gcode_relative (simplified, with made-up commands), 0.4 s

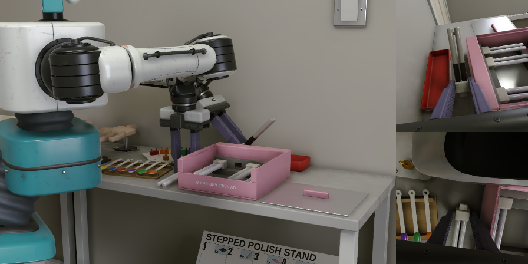R 432 112 17, 4 2 -100, 53 -85 0, 42. L 601 103 65, 39 -59 -71, -84 -55 0, 32. Base. Camera -234 -1244 416, 45 87 -19, 89 -46 -1

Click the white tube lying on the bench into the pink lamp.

T1 G91 G1 X0.4 Y0.1 Z-0.4 A0.0 B0.0 C0.0 S2.1
T2 G91 G1 X-0.4 Y-0.1 Z0.1 A0.0 B0.0 C0.0 S0.0
